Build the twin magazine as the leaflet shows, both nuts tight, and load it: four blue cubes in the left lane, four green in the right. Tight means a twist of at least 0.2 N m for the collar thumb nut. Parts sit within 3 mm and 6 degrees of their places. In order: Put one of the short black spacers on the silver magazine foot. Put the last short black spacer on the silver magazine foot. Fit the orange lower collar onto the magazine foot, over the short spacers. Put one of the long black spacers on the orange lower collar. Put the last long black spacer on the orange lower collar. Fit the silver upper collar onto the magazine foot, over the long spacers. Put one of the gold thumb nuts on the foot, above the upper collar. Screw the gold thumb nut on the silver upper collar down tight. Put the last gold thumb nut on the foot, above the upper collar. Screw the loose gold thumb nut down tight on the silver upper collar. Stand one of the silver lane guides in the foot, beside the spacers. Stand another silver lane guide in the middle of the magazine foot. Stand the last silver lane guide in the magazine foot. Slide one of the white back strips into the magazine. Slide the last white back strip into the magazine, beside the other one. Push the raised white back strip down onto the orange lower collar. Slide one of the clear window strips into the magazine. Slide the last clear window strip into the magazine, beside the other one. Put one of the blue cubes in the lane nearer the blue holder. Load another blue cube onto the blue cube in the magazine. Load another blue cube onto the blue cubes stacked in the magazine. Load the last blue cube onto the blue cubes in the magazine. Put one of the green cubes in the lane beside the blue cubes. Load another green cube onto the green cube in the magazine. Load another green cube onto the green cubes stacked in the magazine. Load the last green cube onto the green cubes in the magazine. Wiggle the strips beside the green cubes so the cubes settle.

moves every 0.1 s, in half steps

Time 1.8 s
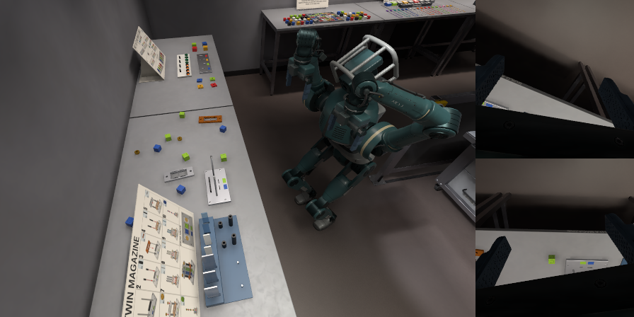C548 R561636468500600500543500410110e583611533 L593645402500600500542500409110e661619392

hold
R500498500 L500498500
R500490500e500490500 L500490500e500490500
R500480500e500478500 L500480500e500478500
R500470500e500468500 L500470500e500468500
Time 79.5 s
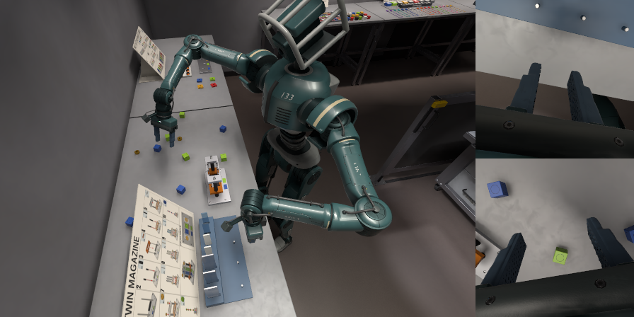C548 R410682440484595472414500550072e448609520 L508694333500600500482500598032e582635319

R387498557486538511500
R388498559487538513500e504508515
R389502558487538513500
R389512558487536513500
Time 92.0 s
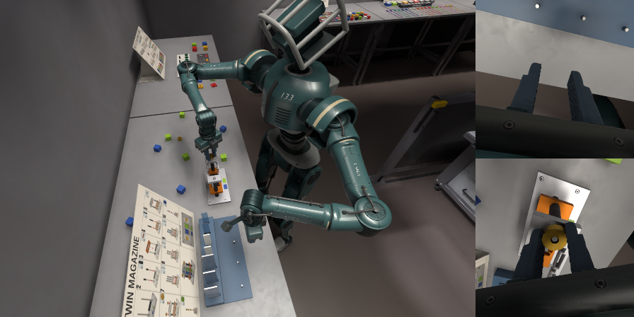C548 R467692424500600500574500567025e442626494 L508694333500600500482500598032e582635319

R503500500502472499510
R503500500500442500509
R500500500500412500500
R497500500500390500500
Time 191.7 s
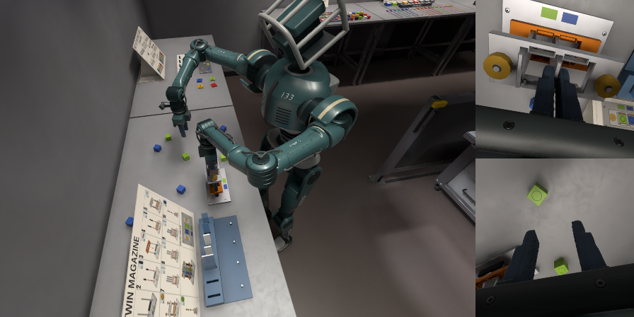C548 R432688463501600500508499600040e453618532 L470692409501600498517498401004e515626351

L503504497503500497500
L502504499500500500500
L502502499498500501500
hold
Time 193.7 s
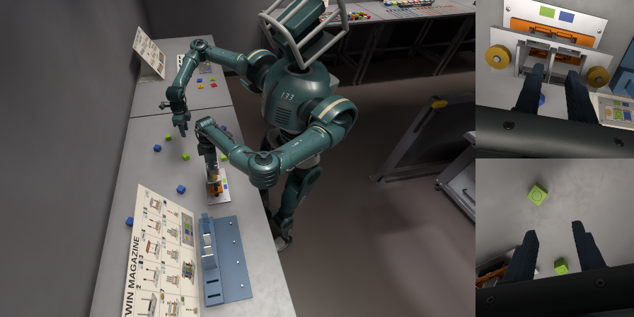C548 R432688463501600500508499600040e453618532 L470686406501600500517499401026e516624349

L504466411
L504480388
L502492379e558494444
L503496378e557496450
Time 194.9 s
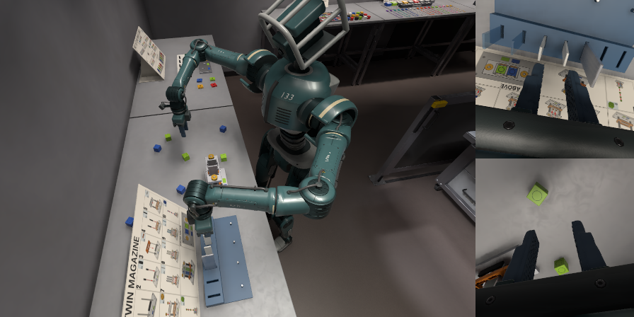C548 R432688463501600500508499600040e453618532 L472680329501600501518501402026e546622325

L503504394
L503512422
L502514455
L499510483
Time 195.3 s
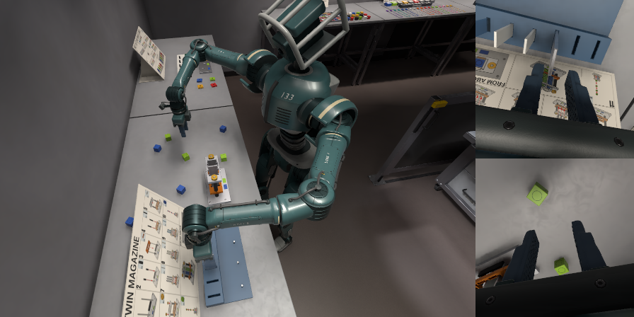C548 R432688463501600500508499600040e453618532 L472683314501600501518501402026e546624325

hold
hold
hold
L499520498502502499500
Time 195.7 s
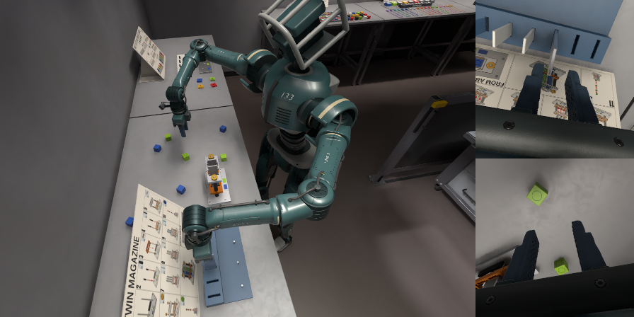C548 R432688463501600500508499600040e453618532 L472683314501600501518500402026e546624325

L500540497506502498500e488512505
L499550498
L499544498
L500526500
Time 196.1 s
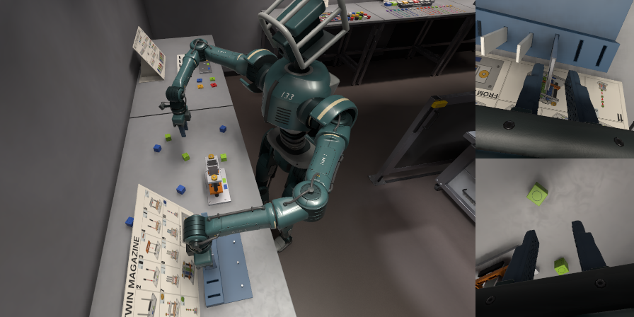C548 R432688463501600500508499600040e452618532 L472693314502600503517503401026e544628326

L500508500
hold
hold
L500500500500500500474
hold
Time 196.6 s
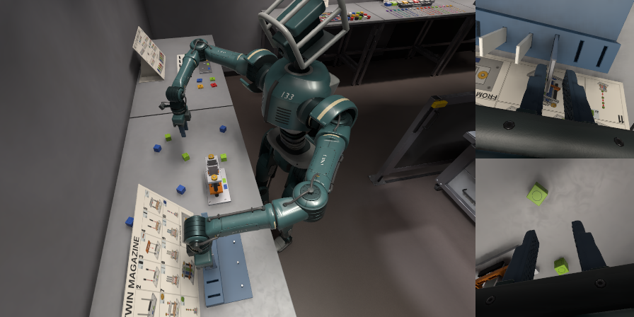C548 R432688463501600500508499600040e452618532 L472693314502600503517503401016e544628326

hold
hold
hold
hold
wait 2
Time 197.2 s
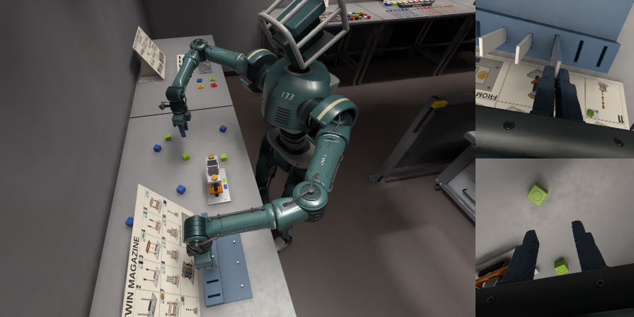C548 R432688463501600500508499600040e453618532 L472693314502600503517503401004e544628326

L500480500
L500456500
L500432500
L500416503
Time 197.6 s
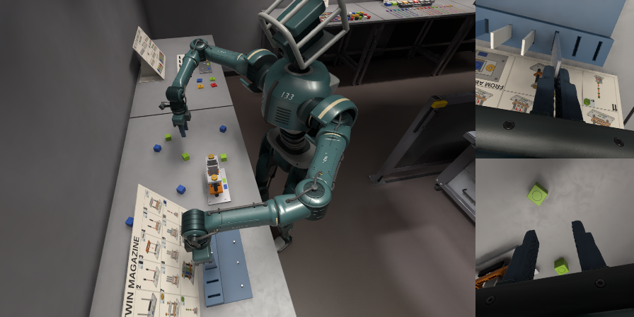C548 R432688463501600500508499600040e453618532 L472683314502600503517503401004e545625326

L499408511
L499410521e504456502
L499410537e505454503
L499416550e504460505
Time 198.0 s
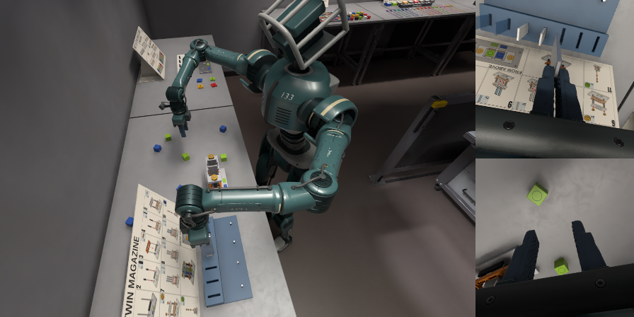C548 R432688463501600501508499600040e453618532 L472663320502600503517502401004e545616326

L498428569
L499442587500500500500
L499460602498500501500
L499476609
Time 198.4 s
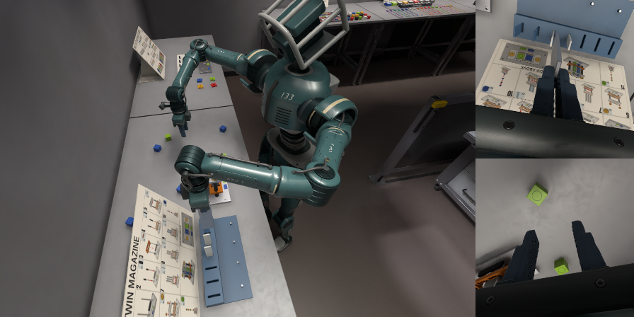C548 R432688463501600500508499600040e453618532 L472652340501600501517501401004e545610327

L497488616500500500500e479484515
L497496619e470484520
L498500621500500500500e467488522
L501498621e460488527
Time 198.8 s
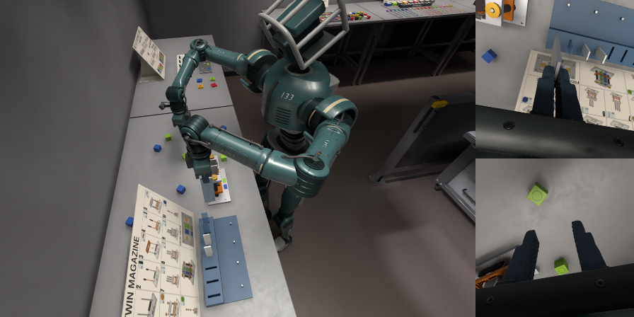C548 R432688463501600501508499600040e453618532 L472651365501600500517500401004e539607331

L500500619500500500500e456486534
L500500619
L500502617500500500500
L498504608
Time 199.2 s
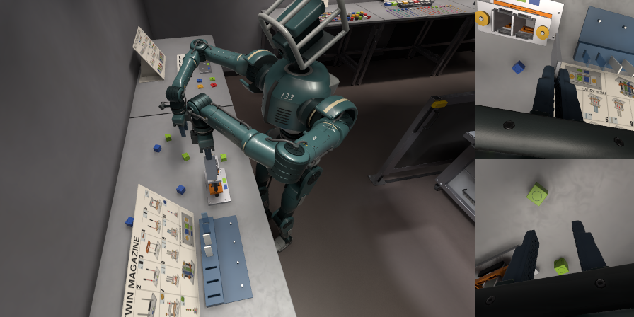C548 R432688463501600501508499600040e453618532 L472652390501600500517500401004e529605339

L499512581
L499516550500500500500
L501512523
hold
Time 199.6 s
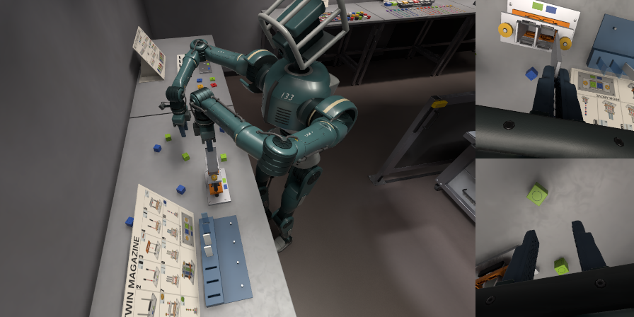C548 R432688463501600500508499600040e453618532 L472654400501600500517499401004e523605345

L500500500
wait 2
L499504498
L499508498
L500510500
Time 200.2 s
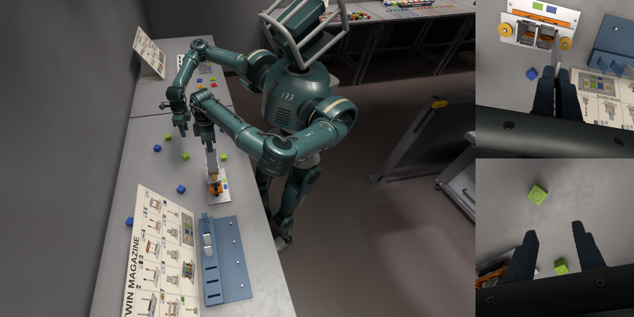C548 R432688463501600500508499600040e453618532 L472655400501600500517500401004e523606345

L500510500
L499510498
L499510498
L497510500
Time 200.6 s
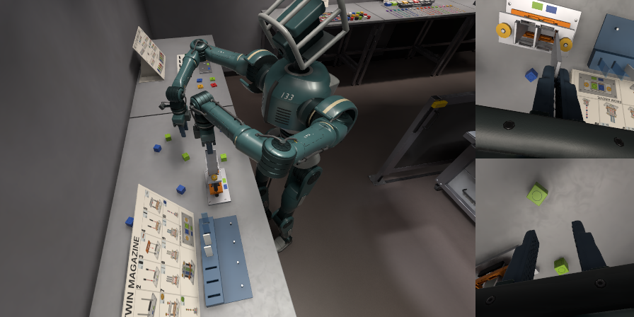C548 R432688463501600500508499600040e453618532 L472657400501600500517500401004e522607345

L498510501
L500510500501500502500
L500510500
L500510500
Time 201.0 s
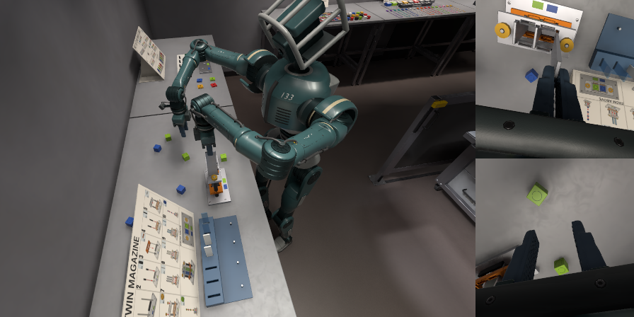C548 R432688463501600500508499600040e453618532 L471660400501600500517500401004e522608345

L500510500
L500510500
L499514498
L499500498
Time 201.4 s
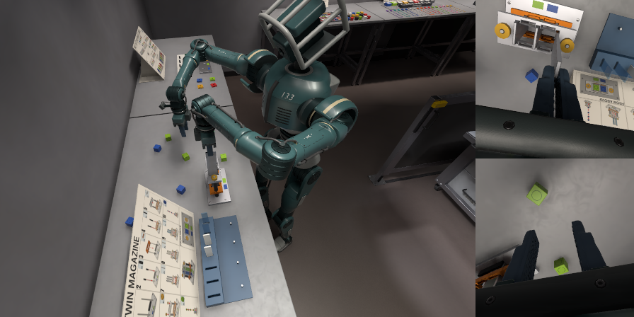C548 R432688463501600500508499600040e453618532 L472660400500600500517500401004e522608344

hold
hold
hold
hold
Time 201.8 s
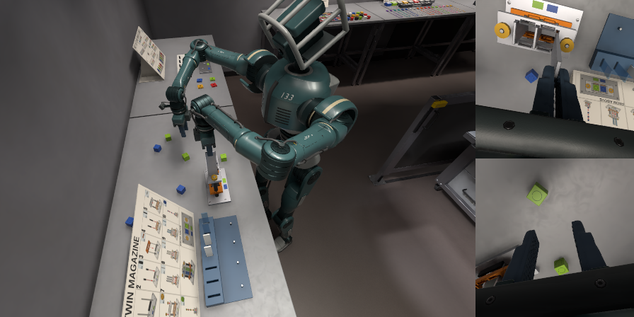C548 R432688463501600500508499600040e453618532 L471660400500600500517500401004e522608344

hold
L500496500
L500490500
L500486500
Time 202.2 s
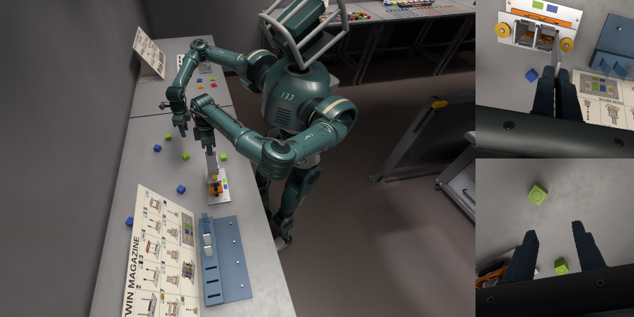C548 R432688463501600500508499600040e453618532 L471659400501600500517500401004e522608345

L500488500
L500492500
hold
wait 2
L500502500
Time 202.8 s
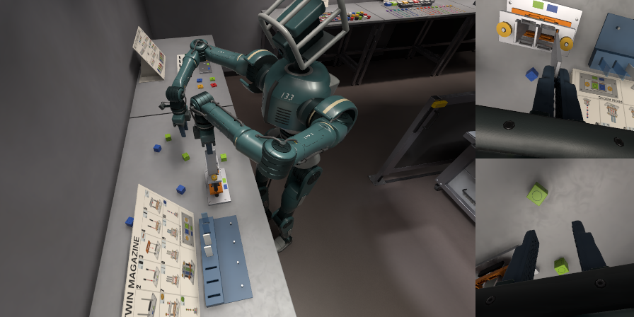C548 R432688463501600500508499600040e453618532 L471657400501600500517500401004e522607345

L500506500
L501510502
L501510502500502500500
L500510500
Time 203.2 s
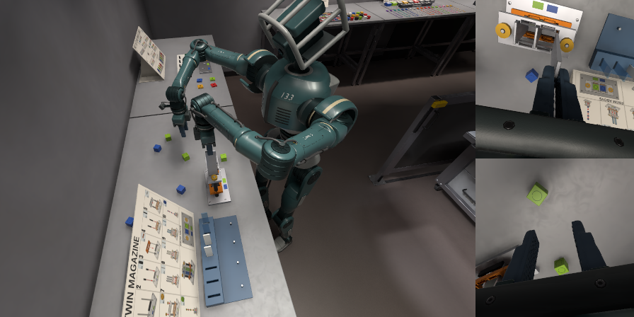C548 R432688463501600500508499600040e453618532 L472659400501600500517500401004e522608345

L500510500
L500510500
L500512500
L500514500
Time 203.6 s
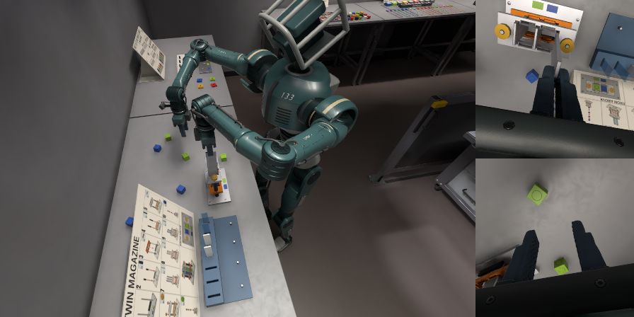C548 R432688463501600500508499600040e453618532 L472660400500600500516500401004e522609344

L499500498
hold
hold
hold
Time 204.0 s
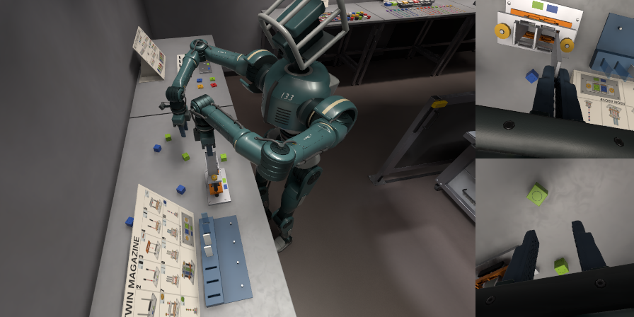C548 R432688463501600500508499600040e453618532 L471660400501600500516500401004e522609344

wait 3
L500502500
L500504500
hold
L500506500
hold
hold
L500504500
hold
hold
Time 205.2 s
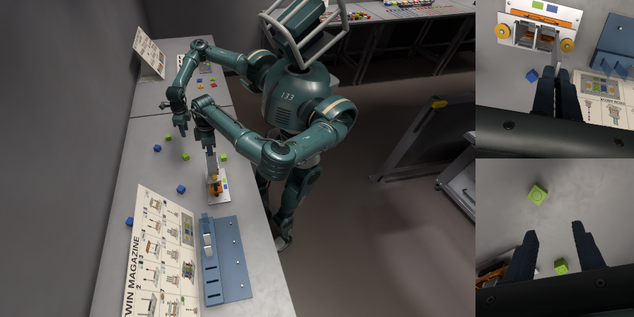C548 R432688463501600500508499600040e453618532 L472660400500600500516500401004e522609344

L502506499
L500504497
L497504497
L496506498
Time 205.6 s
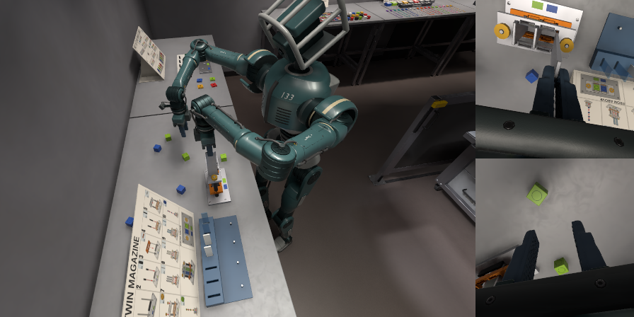C548 R432688463501600500508499600040e453618532 L471660400501600500516500401004e522609344

L496506501
L498506504
hold
L500504503
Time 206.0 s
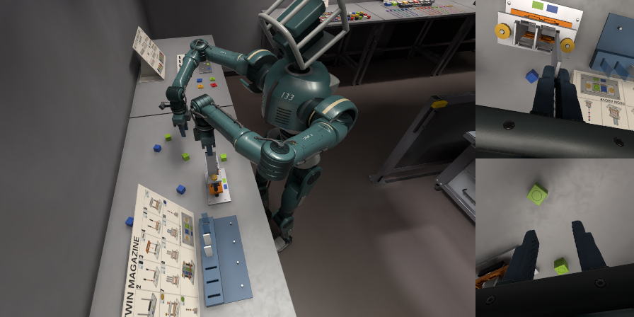C548 R432688463501600500508499600040e453618532 L471660400501600500516500401004e522609345

L500504503500500500500
L501504502
L503504500
L504504499
